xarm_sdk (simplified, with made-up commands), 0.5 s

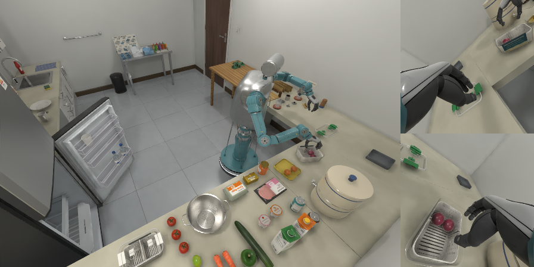R 574 -186 891, 16 4 -99, 94 29 17, 55, tips 14 12 124, 22 82 126, 4 82 125. L 516 248 958, 13 -7 -99, -86 49 -14, 14, tips 15 -32 125, 21 -61 126, 4 -61 125. Base. Camera 262 -1455 1950, -35 64 -68, 88 47 -1
right.set_servo_cartesian([574.2, -185.8, 891.1, 170.4, 0.5, 106.7])
right.set_gripper_position(486)
right.move_thumb(14.5, 12.0, 124.3)
right.move_index(21.6, 81.9, 125.6)
right.move_middle(3.6, 81.7, 125.4)
left.set_servo_cartesian([516.3, 247.5, 958.3, -171.7, 0.2, -119.8])
left.set_gripper_position(125)
left.move_thumb(15.1, -32.0, 124.8)
left.move_index(21.1, -61.0, 125.7)
left.move_middle(4.4, -61.1, 125.1)
base.move(0.0, 0.0, 0.0)

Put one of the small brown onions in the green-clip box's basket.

right.set_servo_cartesian([527.7, -294.9, 883.4, 176.8, 1.5, 102.3])
right.move_thumb(14.6, 11.7, 124.3)
right.move_index(21.6, 82.1, 125.6)
right.move_middle(3.7, 81.2, 125.3)
left.set_servo_cartesian([516.3, 247.6, 958.3, -171.8, 0.2, -119.8])
left.move_thumb(15.1, -32.1, 124.8)
left.move_middle(4.4, -61.0, 125.1)
base.move(0.1, -0.2, 0.0)
